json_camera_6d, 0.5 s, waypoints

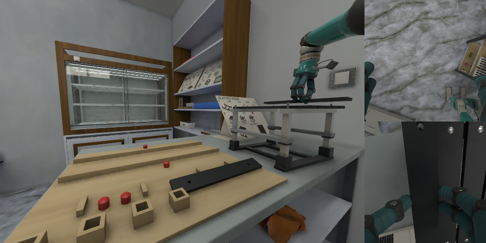R 497 -92 529, -11 99 7, -93 -7 -37, 31, tips 0 -25 145, 12 23 147, -12 23 147. L -614 -156 -159, -19 94 28, 70 -7 71, 126, tips 0 75 145, 12 -74 147, -12 -74 147. Base. Head -46 6. Camera 184, 0 -100 -10
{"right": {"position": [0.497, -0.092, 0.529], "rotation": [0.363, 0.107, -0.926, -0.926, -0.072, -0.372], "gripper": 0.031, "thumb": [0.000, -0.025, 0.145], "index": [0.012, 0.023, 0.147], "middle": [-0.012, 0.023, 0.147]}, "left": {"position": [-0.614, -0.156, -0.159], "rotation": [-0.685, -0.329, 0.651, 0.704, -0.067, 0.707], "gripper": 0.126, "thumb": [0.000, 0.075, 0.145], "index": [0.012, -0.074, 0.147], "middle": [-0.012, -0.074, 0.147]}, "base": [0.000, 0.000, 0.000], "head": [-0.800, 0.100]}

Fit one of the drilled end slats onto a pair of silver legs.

{"right": {"position": [0.497, -0.080, 0.530], "rotation": [0.363, 0.118, -0.924, -0.925, -0.076, -0.373], "gripper": 0.016, "thumb": [0.000, -0.012, 0.141], "index": [0.012, 0.013, 0.144], "middle": [-0.012, 0.013, 0.144]}, "left": {"position": [-0.614, -0.155, -0.159], "rotation": [-0.685, -0.328, 0.651, 0.704, -0.067, 0.707], "gripper": 0.126, "thumb": [0.000, 0.075, 0.145], "index": [0.012, -0.074, 0.147], "middle": [-0.012, -0.074, 0.147]}, "base": [0.000, 0.000, 0.000], "head": [-0.800, 0.102]}
